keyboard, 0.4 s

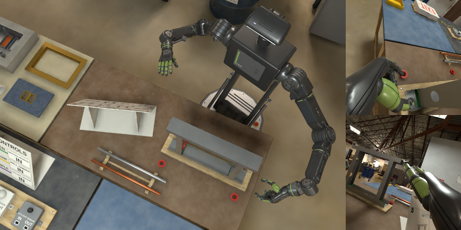R -3 1512 842, 21 59 -78, -18 -76 -62, 30, tips 56 104 74, 27 144 97, 4 154 102, -17 145 97, -39 121 88. L 423 1557 237, -69 50 53, 41 -33 85, 38, tips 15 -10 124, 15 -84 125, 6 -44 75, -10 -40 66, -22 -39 59. Base. Camera 1710, 0 93 37, 100 0 0

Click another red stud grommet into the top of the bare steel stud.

R> x1 L> a43 f42 s15 k13 e9 l2
